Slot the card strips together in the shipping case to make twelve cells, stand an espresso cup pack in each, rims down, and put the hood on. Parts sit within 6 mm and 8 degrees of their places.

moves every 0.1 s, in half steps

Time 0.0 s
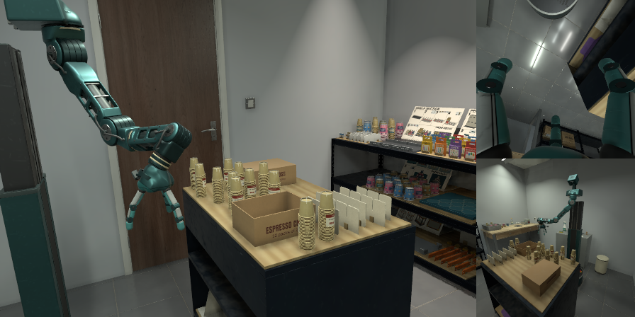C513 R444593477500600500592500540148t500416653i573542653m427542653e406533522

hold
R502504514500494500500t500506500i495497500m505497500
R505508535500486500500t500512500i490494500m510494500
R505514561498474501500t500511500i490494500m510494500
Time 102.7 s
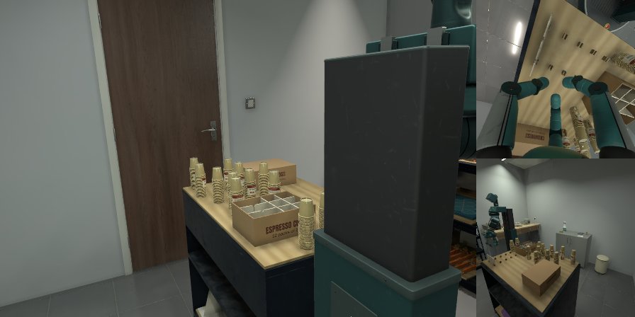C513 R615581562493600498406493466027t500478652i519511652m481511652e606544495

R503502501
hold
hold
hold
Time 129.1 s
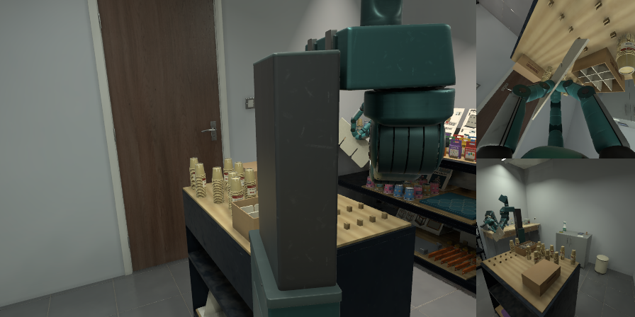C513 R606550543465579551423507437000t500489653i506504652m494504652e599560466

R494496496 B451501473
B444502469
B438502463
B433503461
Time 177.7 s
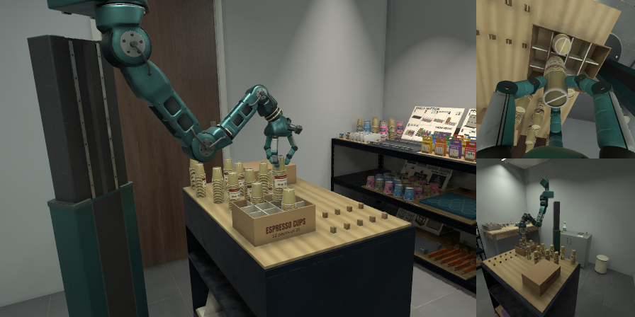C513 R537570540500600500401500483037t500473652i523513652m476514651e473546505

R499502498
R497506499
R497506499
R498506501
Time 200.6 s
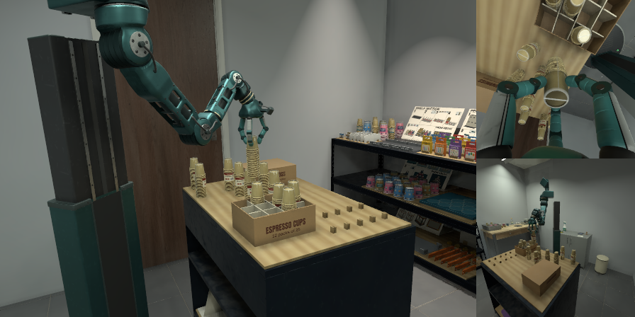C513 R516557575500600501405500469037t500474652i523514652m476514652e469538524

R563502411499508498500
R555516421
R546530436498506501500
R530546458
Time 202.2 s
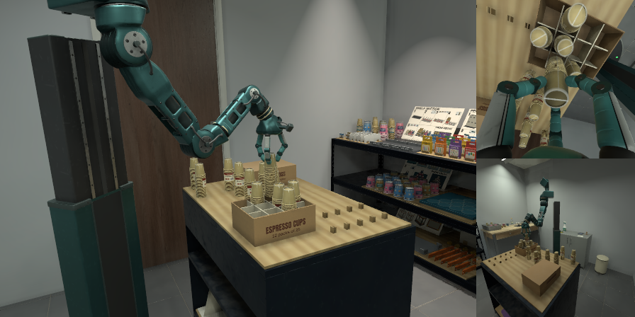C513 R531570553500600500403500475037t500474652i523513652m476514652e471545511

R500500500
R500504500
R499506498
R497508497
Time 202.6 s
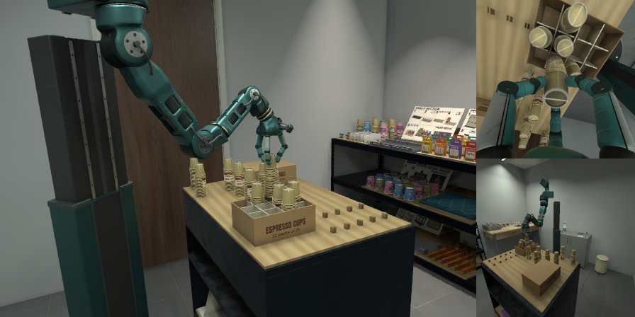C513 R531571553500600500403500475037t500474652i523513652m476514652e471545510

R498506496i483492492m517491493
R499506498i483492492m517491493
R501508502i483492493m517491493
R497508503i483492493m517491493
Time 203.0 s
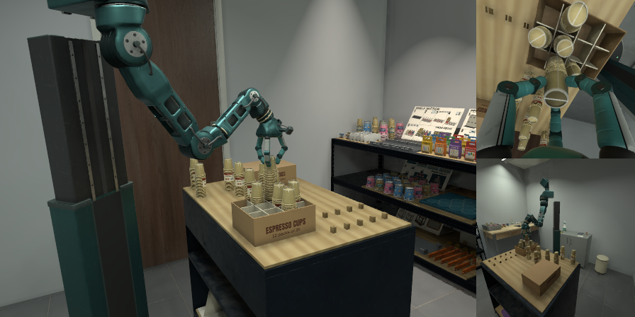C513 R530572553500600500403500475037t500474652i523513652m476514652e470546510

R497508503i483492493m517491493
R500510500i483492492m517491492
R500510500i483492492m517491492
Rt500512496i483492493m517491493
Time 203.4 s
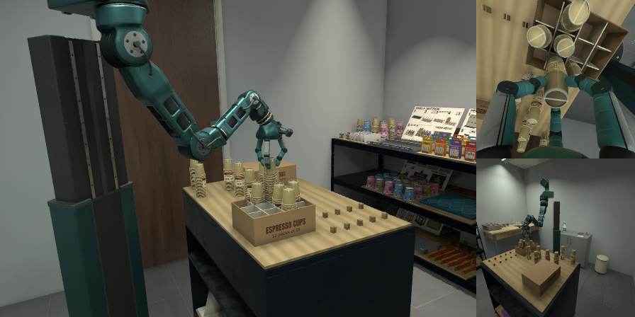C513 R530575553500600500403500475037t500474652i523513652m476514652e470546509

R500500500i483492493m516491493
Ri483492493
Rt500512495i483492492
R500510500i483492492
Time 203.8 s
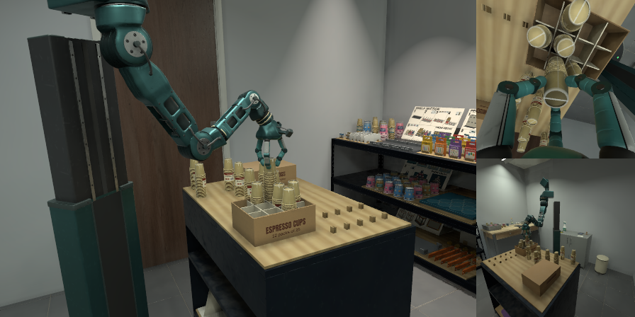C513 R530575553500600500403500475037t500474652i523513652m476514652e469546509

R502532499501500502500i483492492
R502554499i483492492
R502570499i483492493
R502570499500500500500i483492493
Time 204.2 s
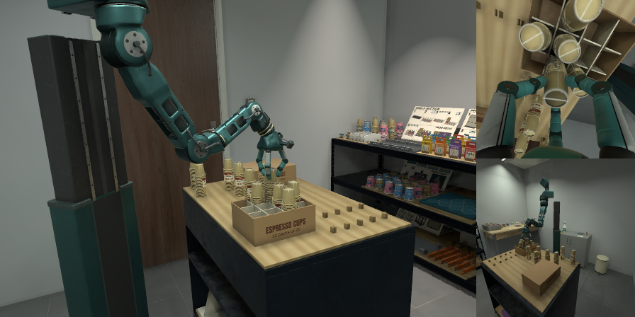C513 R531587553498600500403498475037t500474652i523513652m476514652e468548507

R500558500i483492493
R500542500i483492492
R500532500i483492492
R500520500i483492492
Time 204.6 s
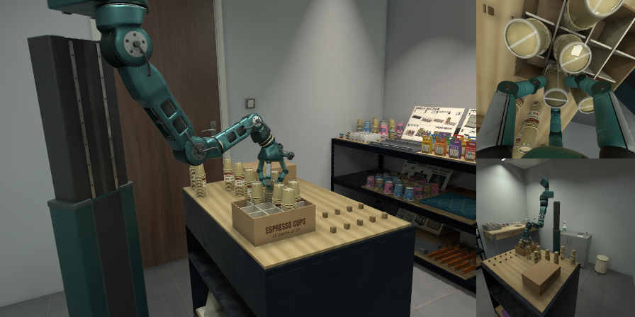C513 R531595553498600500403498475037t500474652i523513652m476514652e466549506

Ri483492493
R500502500i483492493
Ri483492493
Ri483492492
Ri483492492
Ri483492492
Rt500506498i491496497m508495497
Rt500501500i500500501m501500500
Rt500499500i501500500m499500500
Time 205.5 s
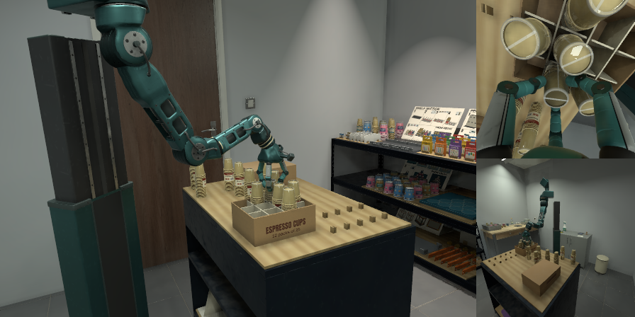C513 R531596553499600500403499475039t500473653i524514653m475514652e466550506

Rt500498500i501501500m499501500
Rt500498499i501501499m499501499
Rt500498500i502501500m498501500
Rt500495500i505503500m495503500
Ri504502500m496502500
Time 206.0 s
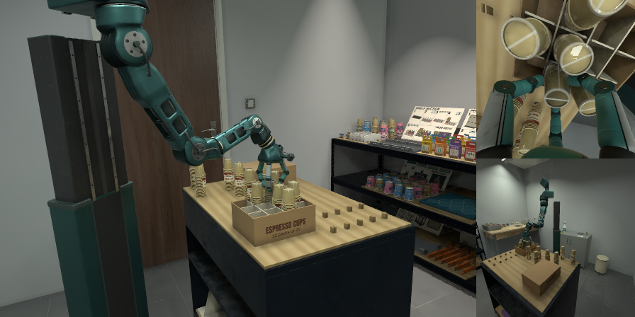C513 R531596553499600500403499475045t500470652i527516652m473516652e466550506

Rt500496500m498501500
hold
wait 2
R500480500t500495500i505503500m495503500
R498458501
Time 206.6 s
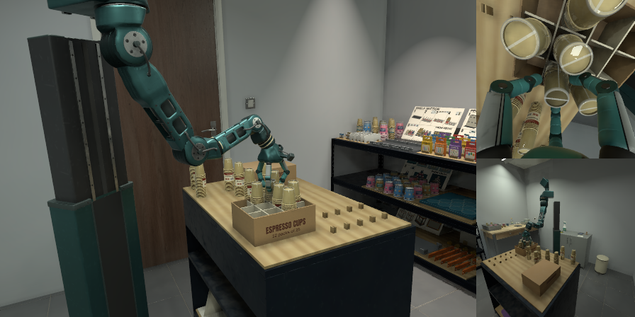C513 R531596553499600500403499475052t500466652i530517652m471517652e466549506

R495436509i504502500
R490432522500498500500
R481446550500494500500
R470472576500492500500
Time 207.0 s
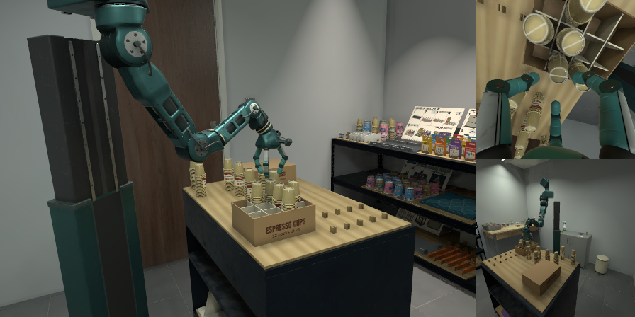C513 R529582558499600500404499473062t500461652i534520652m466520652e468547510

R463490595500490500500
R461498600500490500500
R460500598500490500500
R460500598502490499500
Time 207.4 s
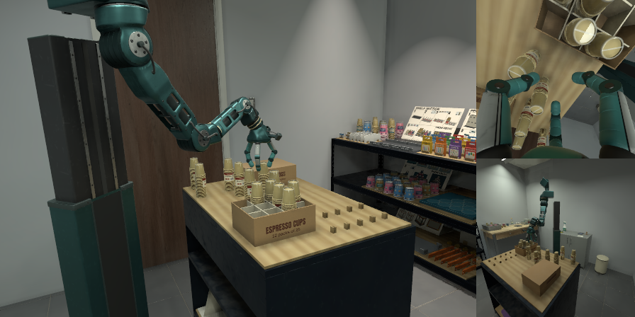C513 R521581578499600500406499466062t500461652i534520652m466520652e467541521

R461498596502490499500
R463498590502490499500
R470500576502492499500
R476504559502494499500
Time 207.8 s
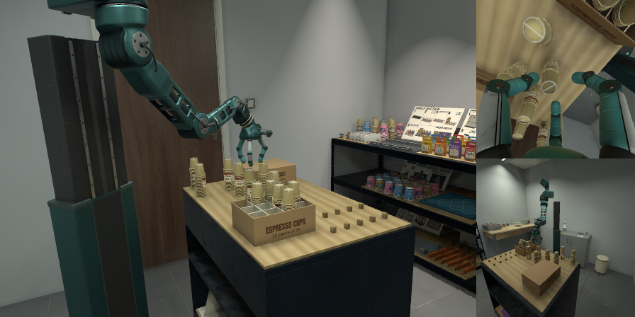C513 R514581597500600500408500460062t500461652i534520652m466520652e466533533

R485510535
R492514517
R500510504
R501504502
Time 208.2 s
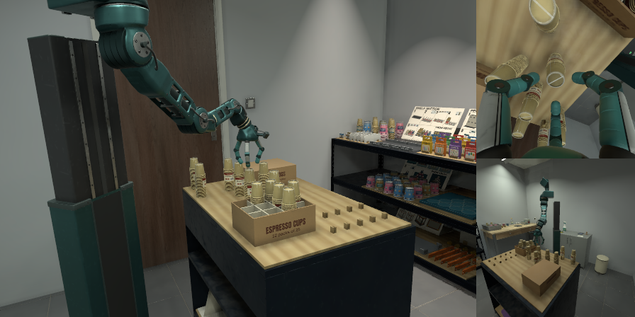C513 R512583602500600500409500459062t500461652i534520652m466520652e465530536

hold
hold
hold
R499516498500498500500
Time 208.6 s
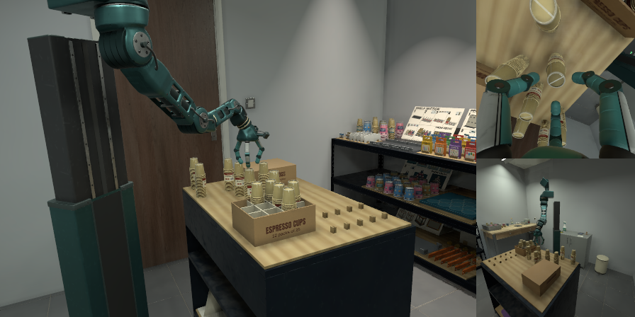C513 R512584602500600501409500459062t500461652i534520652m466520652e465530536

R501536497498498501500t500502500i498499500m502499500
R501548497
R500548500t500506499i492495498m507496499
R500544500t500502500i497499500m503498500
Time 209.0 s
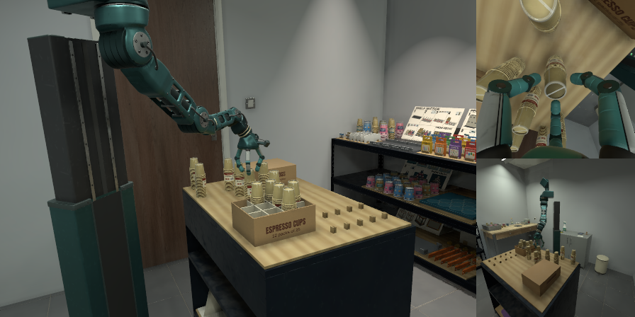C513 R512593602499600500409499458053t500465652i530517652m469518652e465529536

R500532500t500505499i494497499m506497499
R500516500t500499501i502501501m499500501
R499506498
hold
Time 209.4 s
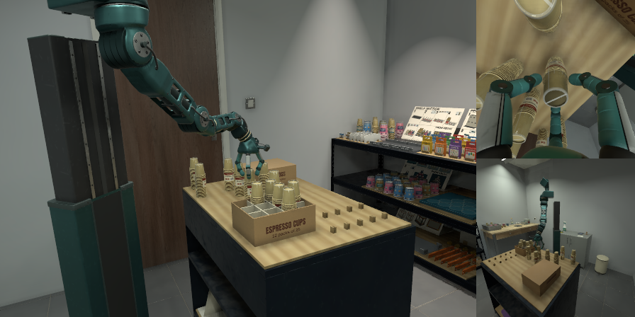C513 R512597602499600500409499458053t500465653i530517652m470517653e466529537

Rt500503500i498499500m502499500
Rt500506500i496498500m505497500
hold
Rt500505500i496498500m504497500
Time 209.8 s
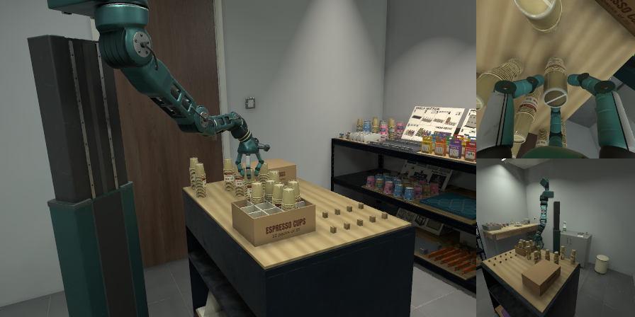C513 R512597602499600500409499458044t500470653i527516652m474515653e466529537

Rt500505500i496498500m505497500
Rt500505500i496498500
Rt500500499i496498500m500500499
Rt500504499i496498499m505497498
Rt500509496i490494496m512493495
Rt500512496i489494495m514492495
hold
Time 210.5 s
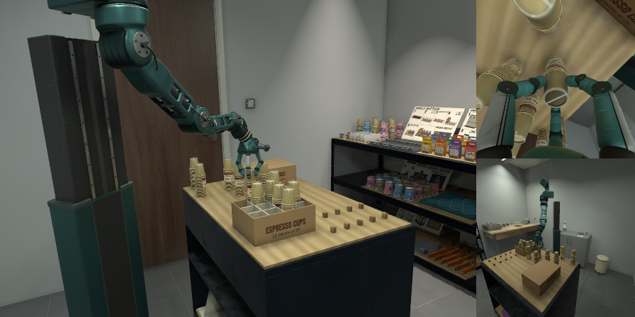C513 R512597602499600500409499458037t500473652i524514652m476514652e466529537

Ri489494495
Rm512493495
Rt500510497
hold
R500496500
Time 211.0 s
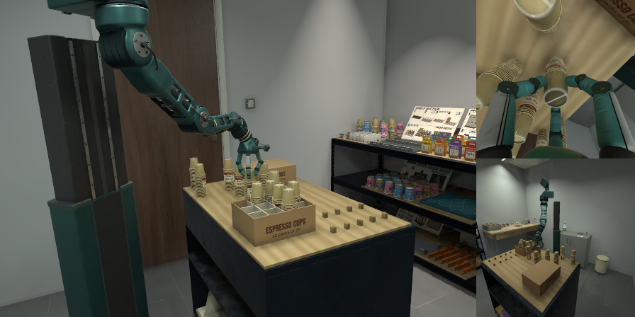C513 R512597602499600500409499458037t500473653i523514652m476514652e466529537

R505482496
R512464488500502500500
R530448469499504503500
R542440447499504503500
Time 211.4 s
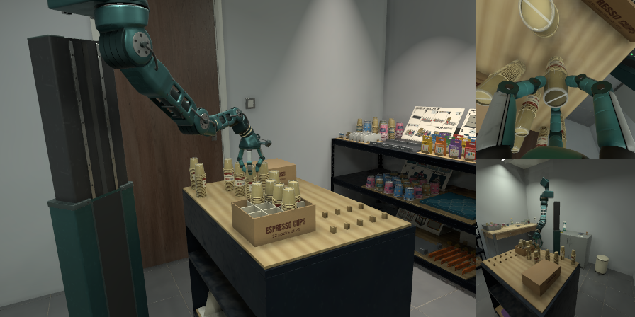C513 R513592600499600500409499459037t500473653i523514652m476514652e467531534

R543448424499506503500t500510496i489493495m513492494
R537458411501506502500t500512495i487492494m515491493
R536450414501508502500t500513495i485492494m516490493
R541438425500508500500t500514494i484491492m517490492
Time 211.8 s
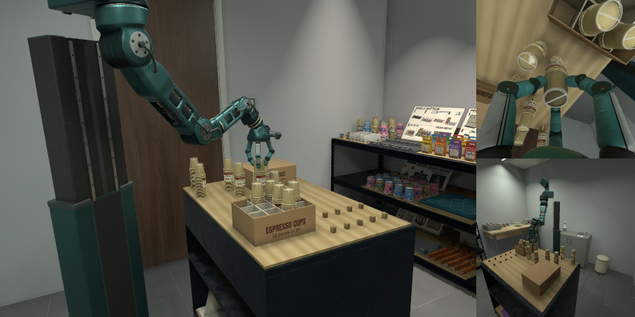C513 R523580582498600501407498464037t500474652i523513652m477514652e469538524

R557436440501508497500i484491493
R571446447502508495500
R580464447500510496500t500511496i487493495m514491494
R576480445498510496500t500509497i489494496m512493495
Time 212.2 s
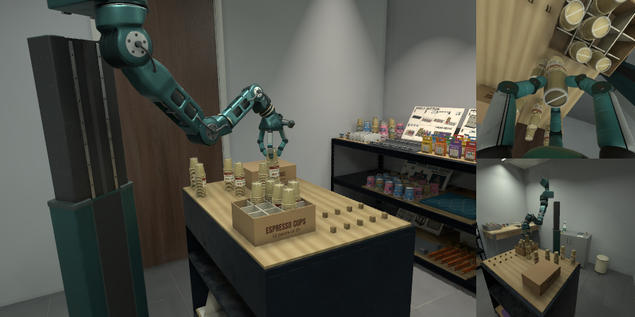C513 R536569570501600502405501469037t500474652i523513652m477514652e476537520

R555490441497510499500
R530492445496508502500
R511504465
R502516486
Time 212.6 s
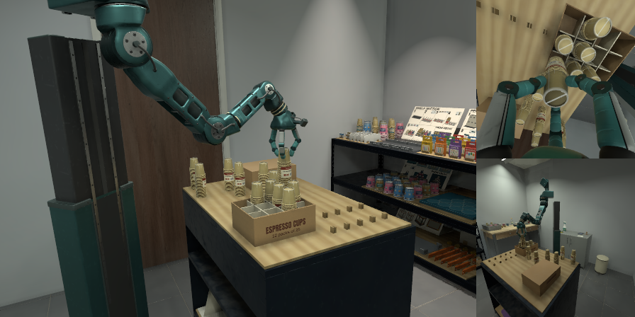C513 R544568560500600500403500475037t500474653i524514652m476514652e480536516

R499516498
hold
hold
hold
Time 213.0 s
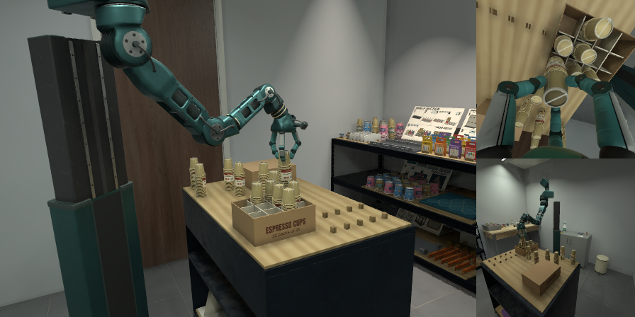C513 R544570559500600500403500475037t500474653i524514652m476514652e480537516

hold
hold
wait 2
R500502500
R499506498
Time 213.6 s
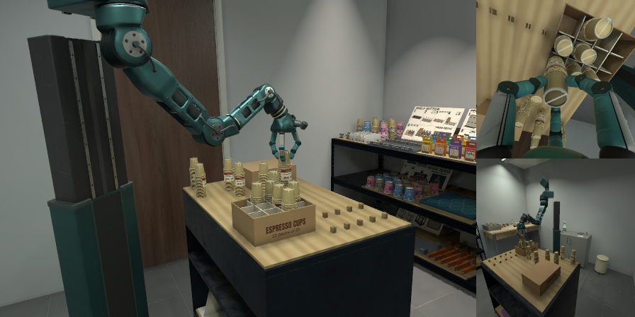C513 R544570559500600500403500475037t500474653i524514652m476514652e480537516

R497508497
R496508495
R497508497
R500508500
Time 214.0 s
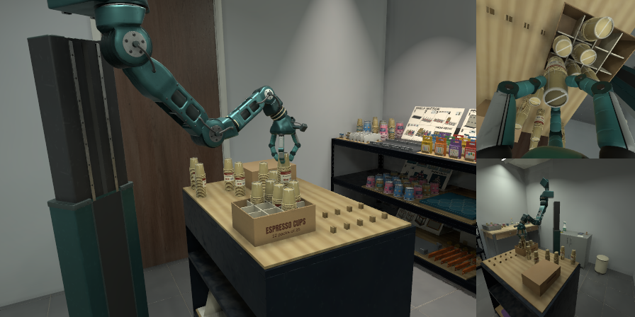C513 R544572559500600500403500475037t500474653i524514652m476514652e479538515

R501508502
R502508504
R502508504
R501508502
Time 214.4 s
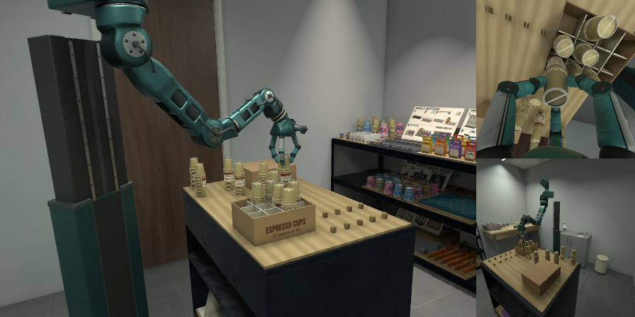C513 R544574559500600500403500475037t500474653i524514652m476514652e479538515

R500508500
hold
hold
hold
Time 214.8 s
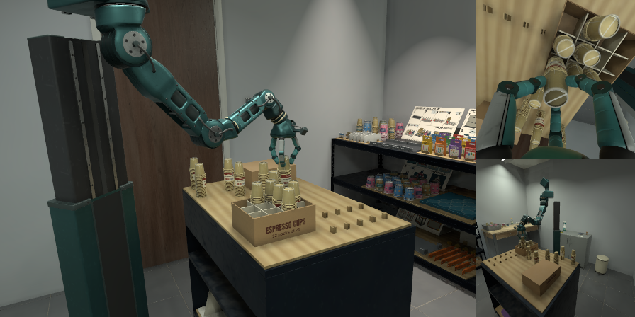C513 R544575559500600500403500475037t500474653i524514652m476514652e479538515

R499520498
R499544498501500502500
R499566498
R500572500
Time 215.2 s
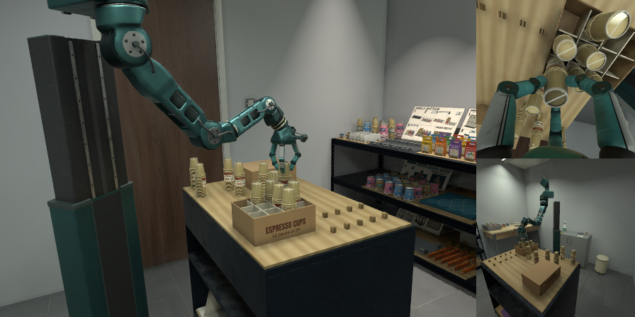C513 R544583559499600500403499475037t500474653i524514652m476514652e478540514

R499566498t500511495i487493494m513491494
R499552498t500512495i485492493m515490493
R500536500t500514494i484491492m516489492
R498526501t500510497i489494496m511492496
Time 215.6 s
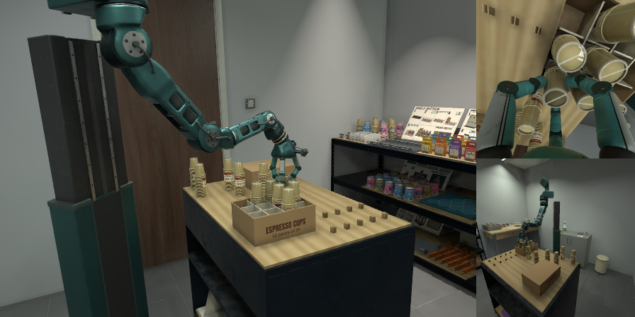C513 R544593559499600500403499475037t500474652i523513652m477514652e476541513

R498512501m511492496
Rm511492496
Rt500510496i488494495m512492495
Ri489494495m511492495
Rm511492495
Rm511492495
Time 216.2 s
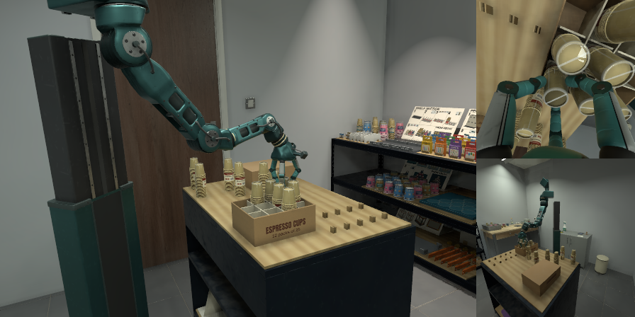C513 R544596559500600500403500475039t500473653i524514652m476514653e476541512

Rt500507498i491495497m509494497
Rt500502499i497498499m503498499
Rt500499500i501500500m499500500
R500502500t500499500i501501500m499501500
Rt500499500i502501500m498501500
Rt500498500i502501500m498501500
Rt500494500i505503500m495503500
Rm496502500
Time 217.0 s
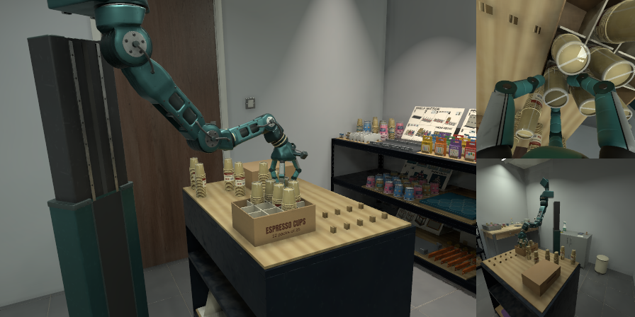C513 R544596559500600500403500475045t500469653i527516652m473516653e476541512

Ri503501500
hold
hold
hold
R502480499t500495500i504503500m496502500
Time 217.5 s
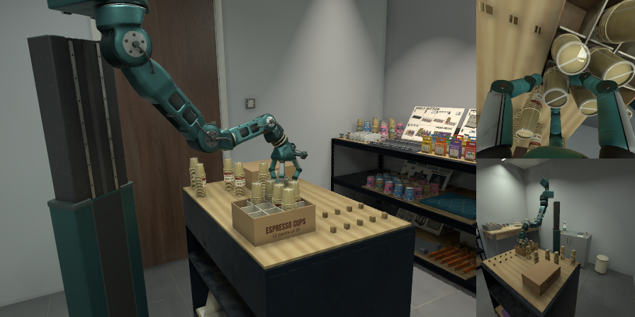C513 R544596559499600500403499475052t500466653i530517652m470517653e476541512

R502462499
R502448499
R500446500
R500452500
